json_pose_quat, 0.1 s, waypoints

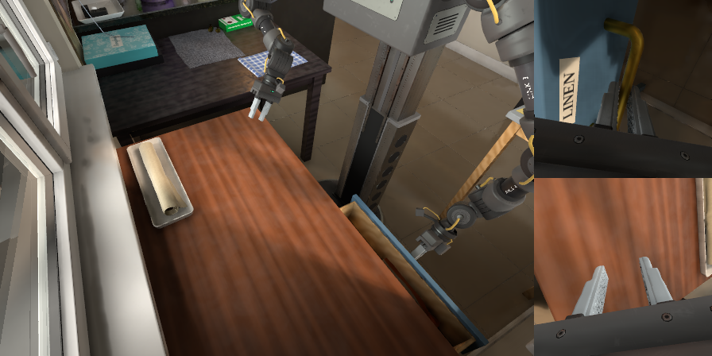R 363 -203 910, 58 16 -80, 81 -3 58, 40. L 169 463 702, 54 -3 -84, -84 4 -54, 12. Camera 783 602 1606, -32 -57 -76, -86 51 -1
{"right": {"position": [0.363, -0.203, 0.910], "rotation": [0.158, 0.664, 0.678, 0.272], "gripper": 0.040}, "left": {"position": [0.169, 0.463, 0.702], "rotation": [0.195, -0.660, 0.696, -0.205], "gripper": 0.012}}

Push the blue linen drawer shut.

{"right": {"position": [0.364, -0.202, 0.910], "rotation": [0.159, 0.663, 0.678, 0.275]}, "left": {"position": [0.185, 0.460, 0.700], "rotation": [0.194, -0.659, 0.697, -0.205], "gripper": 0.008}}
